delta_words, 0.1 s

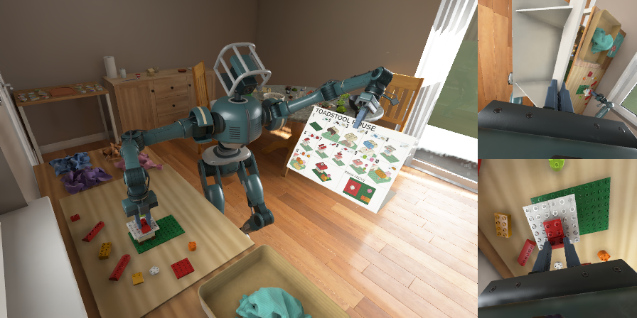R -331 714 733, 0 100 0, 79 0 61, 24. L 488 398 982, -37 87 -33, -64 -50 -58, 3. Base. Camera 828, 2 50 87, 100 -3 0

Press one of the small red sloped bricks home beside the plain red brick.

R left 1 down 6 tipaway 0 close 11 L up 1 tipaway 0 close 3 B500500500
